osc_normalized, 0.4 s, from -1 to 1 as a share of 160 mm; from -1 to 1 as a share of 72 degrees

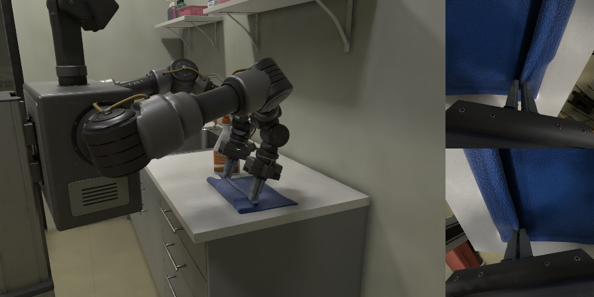R 533 -44 946, -33 6 -94, 93 -17 -34, 4. L 576 177 947, -33 6 -94, -92 17 34, 7. Base. Camera -101 -890 1392, 51 82 -26, 85 -53 -2

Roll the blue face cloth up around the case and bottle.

[0.044, -0.005, 0.014, 0.000, 0.000, 0.000, 0.53, 0.040, -0.012, 0.014, 0.000, 0.000, 0.000, 0.53, 0.000, 0.000, 0.000]
